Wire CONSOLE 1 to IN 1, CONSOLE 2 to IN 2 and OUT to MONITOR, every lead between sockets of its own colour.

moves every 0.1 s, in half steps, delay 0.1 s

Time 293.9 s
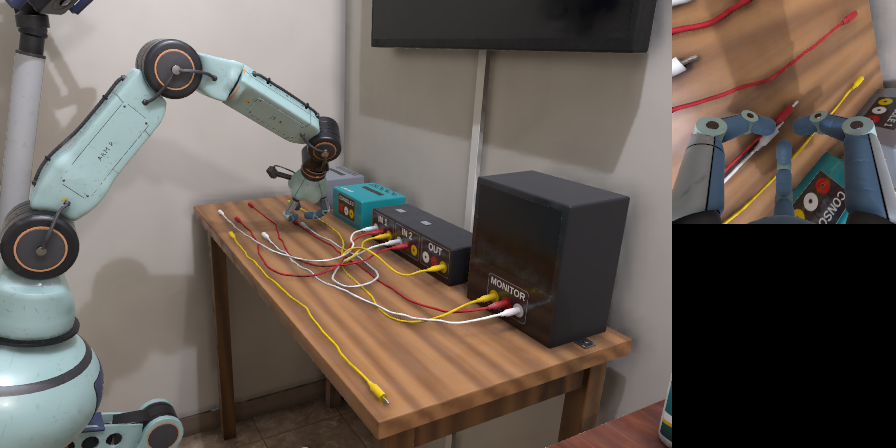C518 R480602576476583550560472575022t500481633i517510633m483510633e427513508

R496502504
R494504508500498500500
R495502509
R495502509
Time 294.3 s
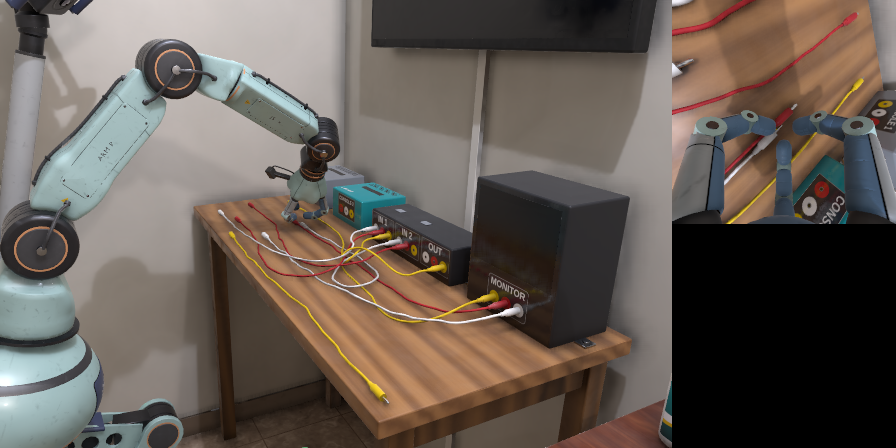C518 R480603578475583550559472576022t500481633i517510633m483510633e427513508

R495504509
R495504509500498500500
R495502509
R494502508
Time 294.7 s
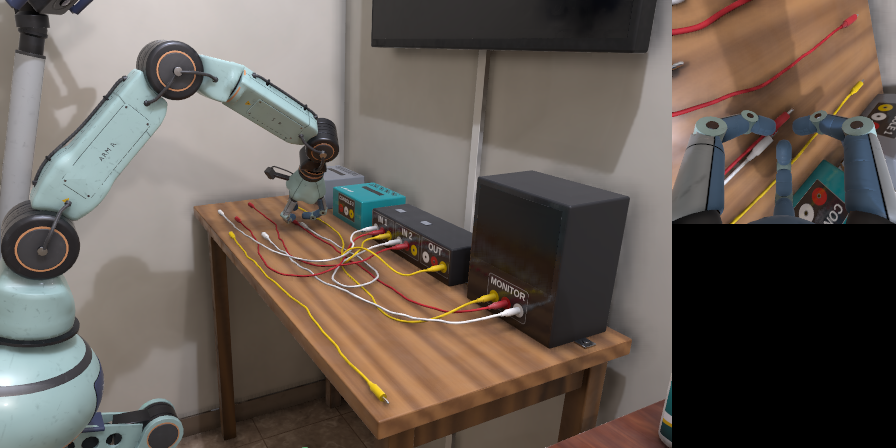C518 R479603579475583550559472576022t500481633i517510633m483510633e427514509

R494504508
R496504507500498500500
R496504507
R495502509
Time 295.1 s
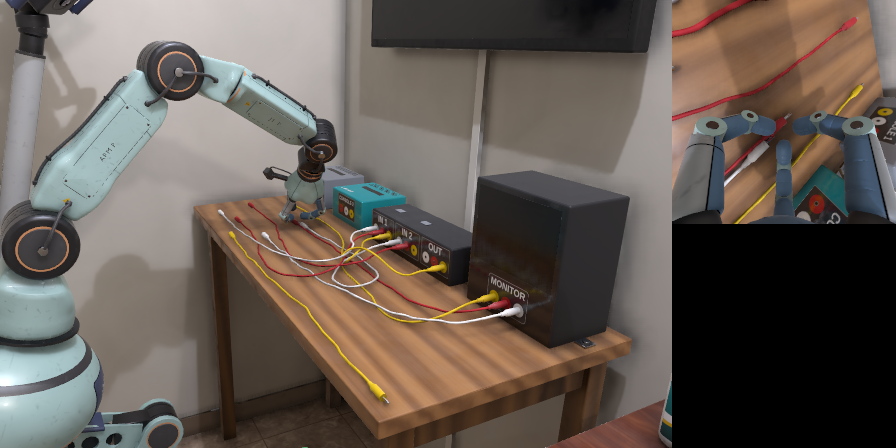C518 R478604581474583549558472577022t500481633i517510633m483510633e427514510

R494502508
R494504508500498500500
R496506507
R497508505
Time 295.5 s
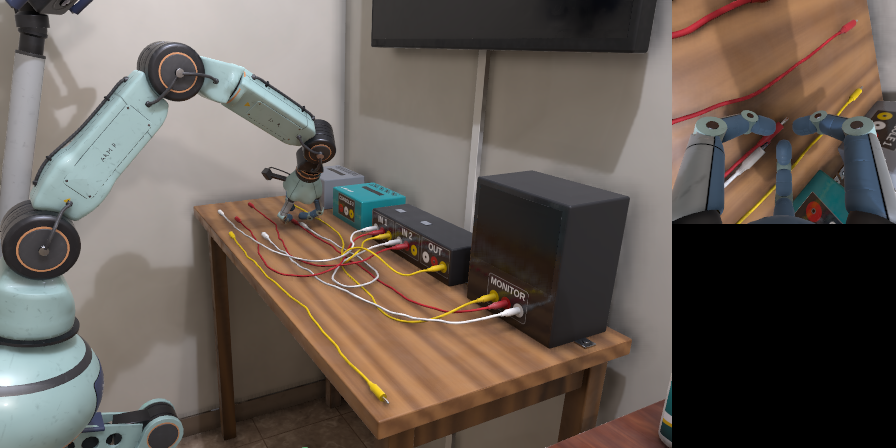C518 R476605583474583549557472577022t500481633i517510633m483510633e427515511

R497508505
R498508504
R500510500
R500510500
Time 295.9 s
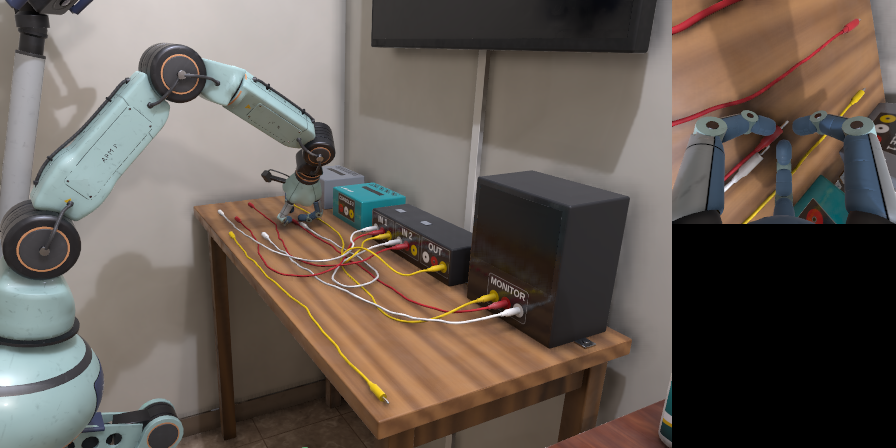C518 R476606584474583549557472577022t500481633i517510633m483510633e427515512

R500510500
R500510500
R500500500
hold
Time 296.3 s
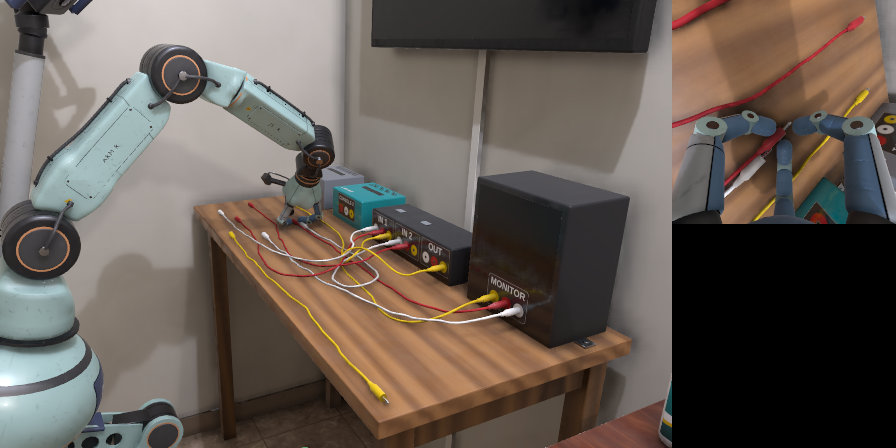C518 R476608584474583549557472577022t500482632i517510633m484510633e428516512

hold
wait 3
R500502500t500504500i496498500m504497500
R500504500
Rt500504500i496498500m504497500
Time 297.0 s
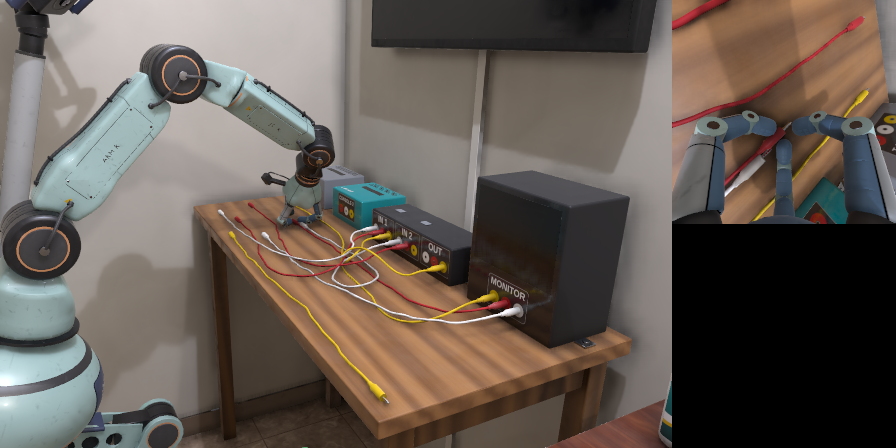C518 R476608584474583549557472577018t500483632i515509633m485509633e428516512

R500506500t500504500i496497500m504497500
R500506500t500504500i496497500m504497500
R500506500t500504500i496497500m504497500
R499508502t500499500i495498500m499499500
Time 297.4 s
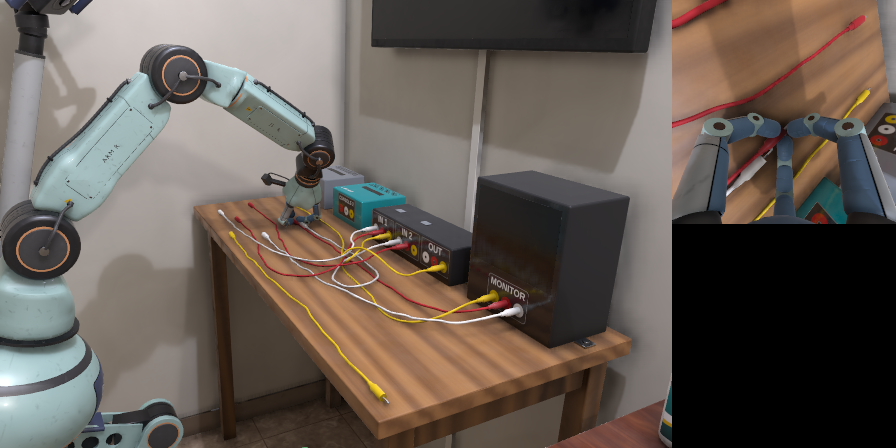C518 R476608584474583549557472577009t500487633i511506633m489507633e428516512

R499510502i495498500m499499499
Ri495498500
Rt500502499i498499498m503497498
Rt500505498i494497495m507494496
